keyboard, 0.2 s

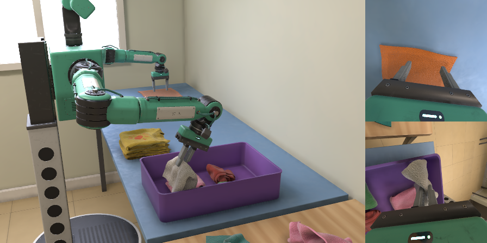R -14 573 1163, -45 88 -15, -84 -47 -28, 10. L -160 675 2503, -1 100 0, -94 -1 -33, 78. Base. Camera 740, -1 34 94, 100 2 0

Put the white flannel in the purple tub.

R> a5 f7 s2 j1 x4
